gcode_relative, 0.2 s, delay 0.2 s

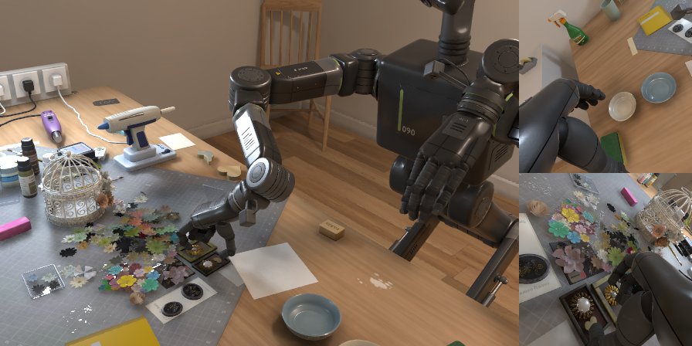R 624 -144 770, 6 -9 -99, 61 -78 11, 37, tips 15 11 114, 15 82 114, 6 43 75, -10 40 67, -22 39 59. L 440 212 1009, 0 0 -100, -100 0 0, 96, tips 15 12 123, 21 -106 124, 4 -106 125, -13 -107 122, -28 -104 102. Camera 1098 537 1405, -59 -65 -47, -76 65 4

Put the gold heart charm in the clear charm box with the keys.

T1 G91 G1 X-4.4 Y3.7 Z2.1 A-1.9 B4.2 C0.0 S11.0
T1 M100 (thumb) 0.4 6.7 -0.3
T1 M100 (index) 0.5 -7.1 0.6
